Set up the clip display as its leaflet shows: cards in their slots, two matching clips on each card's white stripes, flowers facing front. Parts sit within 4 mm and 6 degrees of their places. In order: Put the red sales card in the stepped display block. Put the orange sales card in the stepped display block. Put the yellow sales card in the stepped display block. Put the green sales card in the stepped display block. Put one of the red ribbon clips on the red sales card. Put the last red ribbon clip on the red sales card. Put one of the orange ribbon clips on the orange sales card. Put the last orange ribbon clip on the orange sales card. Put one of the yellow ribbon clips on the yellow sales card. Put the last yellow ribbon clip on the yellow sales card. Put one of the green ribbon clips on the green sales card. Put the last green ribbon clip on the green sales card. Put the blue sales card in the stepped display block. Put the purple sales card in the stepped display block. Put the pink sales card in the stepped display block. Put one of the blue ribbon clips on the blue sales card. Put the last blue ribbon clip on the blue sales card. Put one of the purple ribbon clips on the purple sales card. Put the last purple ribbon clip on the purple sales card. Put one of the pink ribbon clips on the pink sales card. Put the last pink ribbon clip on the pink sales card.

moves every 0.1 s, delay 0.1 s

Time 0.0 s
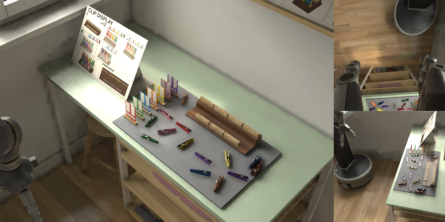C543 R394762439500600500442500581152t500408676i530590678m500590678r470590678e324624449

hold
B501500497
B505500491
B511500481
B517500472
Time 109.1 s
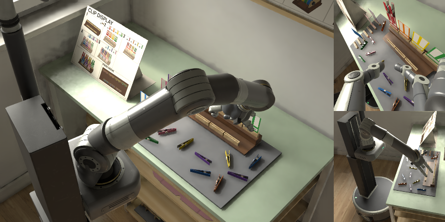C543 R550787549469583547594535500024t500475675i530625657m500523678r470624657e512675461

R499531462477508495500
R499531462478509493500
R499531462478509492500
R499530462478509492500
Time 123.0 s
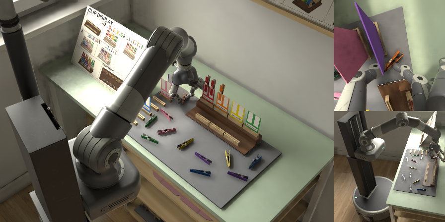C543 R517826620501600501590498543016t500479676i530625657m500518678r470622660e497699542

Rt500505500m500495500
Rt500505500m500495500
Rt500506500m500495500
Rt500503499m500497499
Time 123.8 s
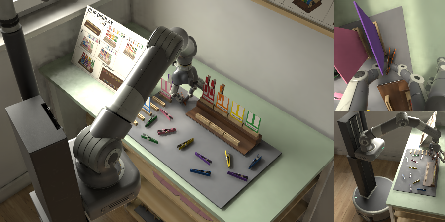C543 R518826620501600501590498543004t500485676i530620661m500512678r470617663e497699542

R499489500i500492506r500494504
R500480500i500492505r500495503
R500468500i500492505m500489495r500494504
R500460499500499500500i500492505r500493504e498481488
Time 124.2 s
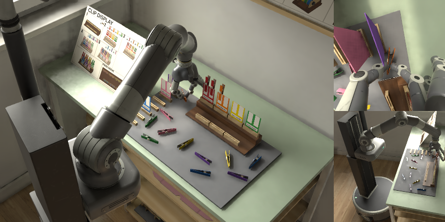C543 R518819621502600501590498543003t500485676i530610668m500512678r470609669e496696541

R502459500500494500500i500492505r500493504
R506466501499487501500i500492505
R509481502499479501500i500491504r500496502
R511497502499473500500
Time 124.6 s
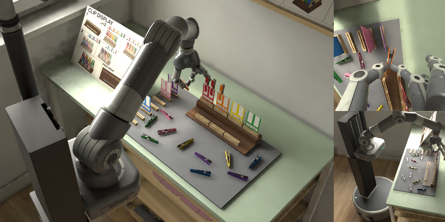C543 R519803621501600501583498556003t500485676i530600674m500512678r470602673e495689536

R511515501500471500500i500496502r500496502
R511529503500472500500
R510539502500476500500
R507541502500481500500r500498501
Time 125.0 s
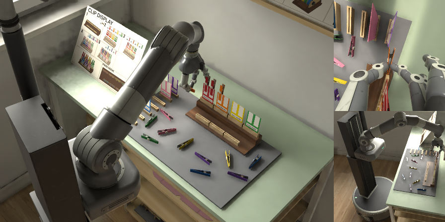C543 R524812622501600501552499585003t500485676i530595676m500512678r470598675e500694536

R505533501501487500500
R503523500501493500500
R501513500
R500506500500499499500
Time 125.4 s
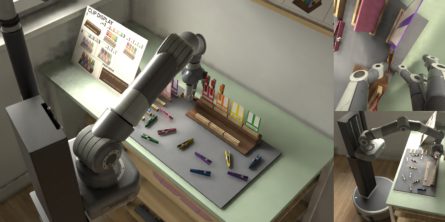C543 R526825622500600501537499593003t500485676i530595676m500512678r470597676e504704539

hold
hold
hold
Rt500504499m500494498
R500500500500500501500t500501500m500499500
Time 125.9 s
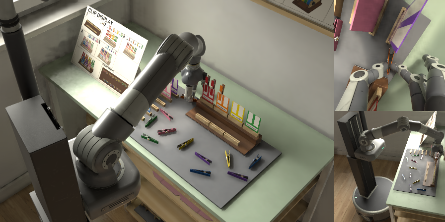C543 R526826622501600501536498593003t500485676i530595676m500512678r470597676e504705540

Rt500499500m500501500
Rt500497500m500503500
Rt500496499m500503499
R500499499t500491500i500508496m500508500r500508496
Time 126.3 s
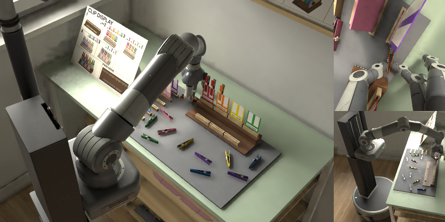C543 R526826622500600501536499593008t500483676i530595676m500514678r470597676e505705540

R500497499t500493500i500517491r500516490
R500492500i500519489r500516490
R499481501500501499500i500516489r500515490
R496471502500501498500i500512491m500501500r500513490
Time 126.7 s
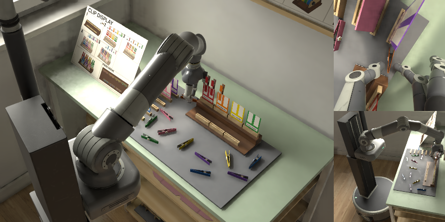C543 R526823622500600501537499593022t500476676i530612667m500522678r470612667e504704539

R490463504498503496500i500510492r500509492
R484462507496504494500r500505496e478481504
R480475510496505493500i500503497
R482493509497505493500
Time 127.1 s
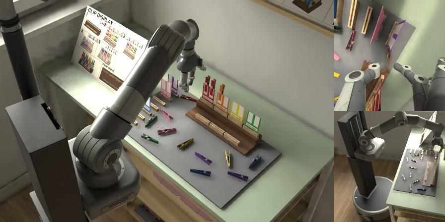C543 R521808625507600499541498591023t500476676i530623658m500522678r470620661e498695539

R488513506498503495500i500501499r500505496
R495525503
R500524500499500499500r500502498
R500516500
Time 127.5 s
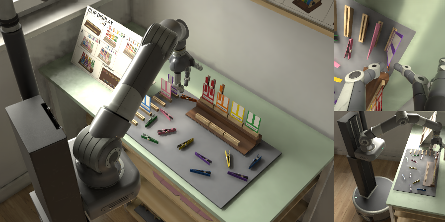C543 R517814627513599495545499590023t500476676i530625657m500522678r470625657e492697544

R499507500
R500503499
hold
R500500500
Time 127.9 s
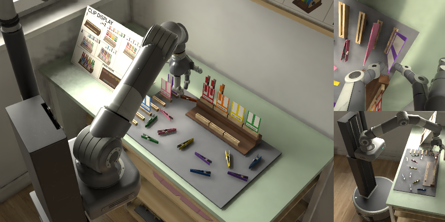C543 R517817626513599495544499590023t500476676i530625657m500522678r470625657e492699546

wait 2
R500503500
R499507501
R498512502
R499514502
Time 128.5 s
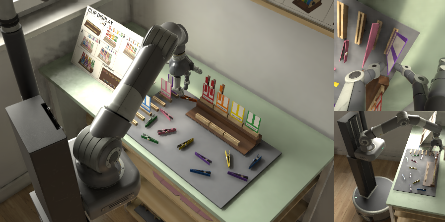C543 R517819627513599495544499590023t500476676i530625657m500522678r470625657e492700546

R499514500
R499512500
R500508500
R500505500
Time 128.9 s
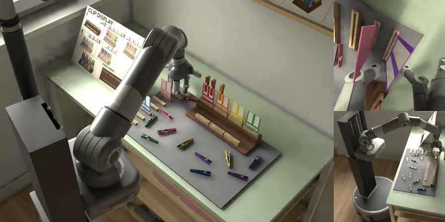C543 R516825627513599495544499590023t500476676i530625657m500522678r470625657e493704548

hold
hold
hold
hold
Rt500499500
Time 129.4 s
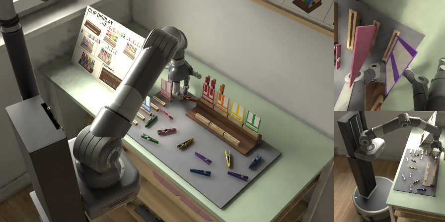C543 R516826627513599495544499590023t500476676i530625657m500522678r470625657e493704548

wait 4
Rt500499501
Rt500502501m500496500
R500501500501500501500t500504501m500495500
R500501500t500505500m500495500
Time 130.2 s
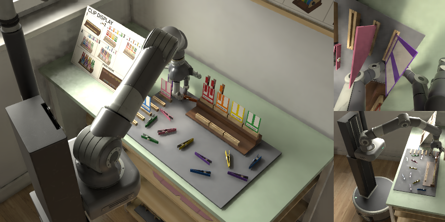C543 R516826627513599495544499590022t500476676i530625657m500521678r470625657e493704548

Rt500506500m500495500
Rt500507500m500495500
Rm500494500
Rt500507499m500494500
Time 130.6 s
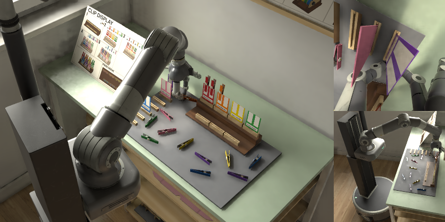C543 R516825627512599495544499590013t500479677i530625657m500515678r470625657e493704548

Rt500509496i500498502m500489495r500498502
R501502501500500499500t500516493i500494505m500478489r500493506
R501501501t500523489i500493506m500469482
R501497500t500521490i500492506m500473485r500492506
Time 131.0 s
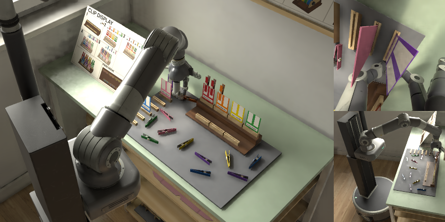C543 R516826627512599495544499590006t500482676i530623659m500511677r470623659e493704548

R501490500t500516493i500492506m500479490r500492506
R500482500t500510497i500492506m500487495r500492506
R500472500t500508497i500492505m500489496r500492505
R500462500i500492505r500492505
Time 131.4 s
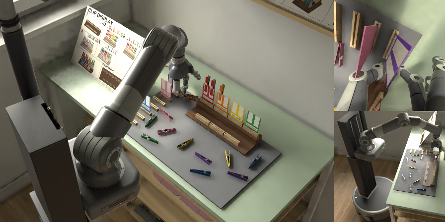C543 R516822627513599495544498590003t500484675i530613667m500510677r470613667e492702547

R501453499501501500500i500492505m500488495r500492505
R502448498501501501500t500510496i500492505m500486494r500492505e498475483
R505445496503501502500t500512495i500493504m500483492r500493504e501475479
R507446494505503503500t500514494i500496502m500480490r500496502e501473475
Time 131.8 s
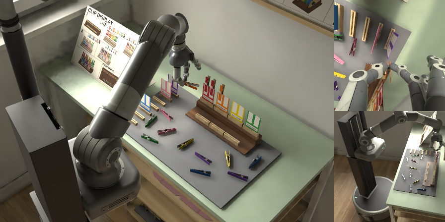C543 R516802627513599497545497589004t500484676i530603673m500511677r470603673e491691541

R509448491507504504500t500516493i500498501m500477488e504472470
R513451489509505506500t500518492i500498501m500475487r500498500
R517459485512506508500t500520491m500472485r500498501
R520467482515507510500r500497501
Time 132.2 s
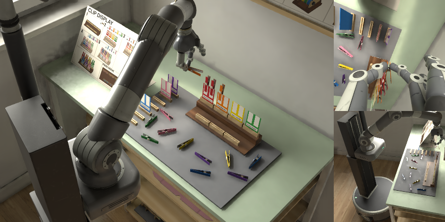C543 R520779624507599507550490586003t500484675i530599675m500510677r470598675e492679528

R522477480516508511500t500519491i500499500r500497501
R523485479517509513500
R523490479518509515500
R524491479518508515500i500498501
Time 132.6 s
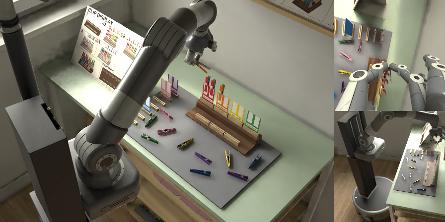C543 R529768616494595531562479576002t500485675i530597676m500510677r470594676e498670508

R524493479517508515500
R524494480517507516500
R524495479517507517500
R525496479516507518500
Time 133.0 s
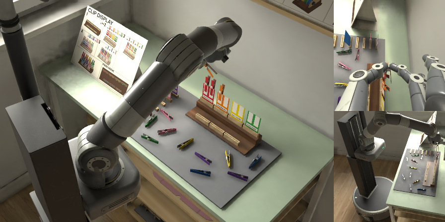C543 R538764607480581555575476562002t500485675i530595676m500510677r470594676e509672488

R524496479516506518500
R524497480516505519500
R524499480515504519500e533547460
R524501480515503519500e530550463
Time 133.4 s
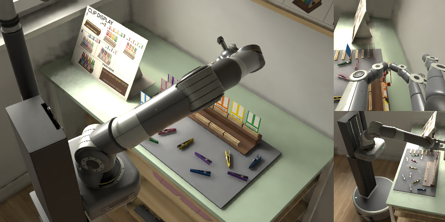C543 R548761599468559574585484549002t500485675i530595676m500510677r470594676e522685469

R523503480515503520500
R522507480515502520500
R520515483513501517500
R517522487511501515500
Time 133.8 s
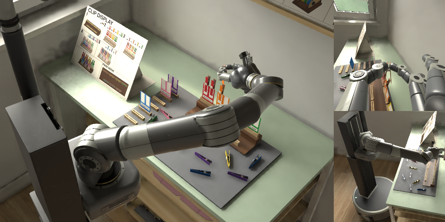C543 R558761590459531586590499544002t500485675i530595676m500510677r470594676e533706455

R511527491507500511500
R506528495504500506500t500517492i500499500m500474486
R502522499t500512495i500498501m500482492r500498501
R500514500t500508497m500488495
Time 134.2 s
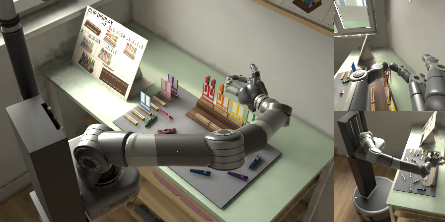C543 R563771586455514588590508544002t500485675i530595677m500510677r470594676e538724453

R500506500i500499500r500499500
hold
R500501500i500501499r500501500
hold
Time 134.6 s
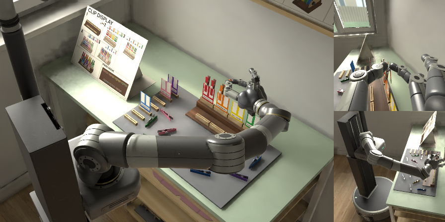C543 R564775586456514589590508544004t500484676i530593677m500511677r470593677e539727453

hold
hold
R500504500
R499509499
R499516499
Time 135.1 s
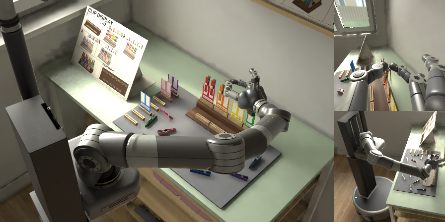C543 R564776586456514589590508544004t500484676i530594676m500511677r470594677e539727453

R500520500501500500500
R500520500
R500517500
R500512500
